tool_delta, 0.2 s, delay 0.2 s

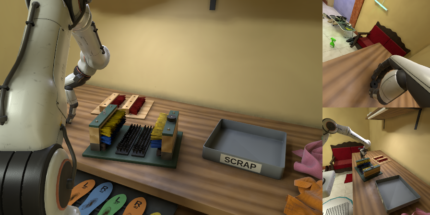R -372 437 923, -3 100 1, -99 -4 16, 28, tips 22 40 176, 34 89 178, 9 89 178, -15 61 79, -32 59 72. Base. Camera 461, 1 38 93, 100 -4 0

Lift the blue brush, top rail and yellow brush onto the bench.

R499502427500500500546t500476500i499526500m500526500r500497511l501497509
